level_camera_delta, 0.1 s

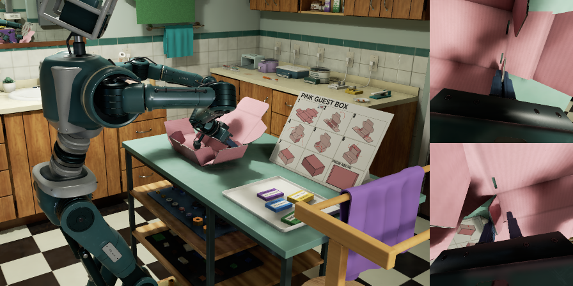R 72 580 1687, 61 66 44, -56 -4 83, 24. L -46 579 1865, -12 99 -11, -51 3 86, 2. Base. Camera 641, 0 32 95, 100 0 0

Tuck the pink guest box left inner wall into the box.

R488483491500501501500 L500501500500500499498
